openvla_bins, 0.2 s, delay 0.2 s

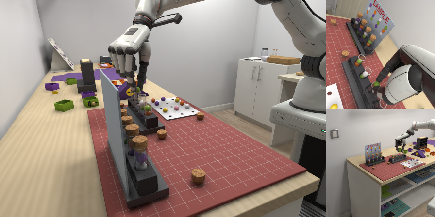R -87 -76 655, 1 94 33, -49 29 -82, 3, tips 22 48 177, 23 82 178, 9 64 89, -15 60 80, -31 59 72. Camera 277, -2 -94 -35

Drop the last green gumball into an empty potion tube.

127 129 128 128 128 128 6 128 122 130 127 134 130 128 128 128 128 127 128 128 128 128
